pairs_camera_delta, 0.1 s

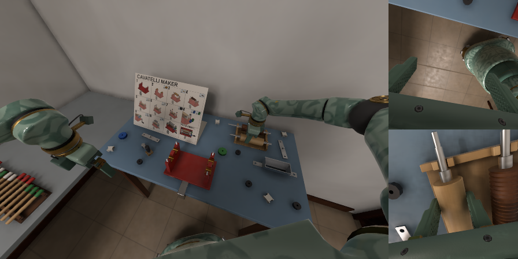R 286 45 700, -1 66 75, 32 -71 63, 41. L -317 122 419, 1 66 75, 95 23 -22, 110. Base. Camera 585, 0 -67 -74

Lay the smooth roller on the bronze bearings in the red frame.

R: position x=+0 y=-1 z=-1 grip=-10 | L: position x=+0 y=+0 z=+0 | base forward=+0 left=+0 turn_left=+0.0
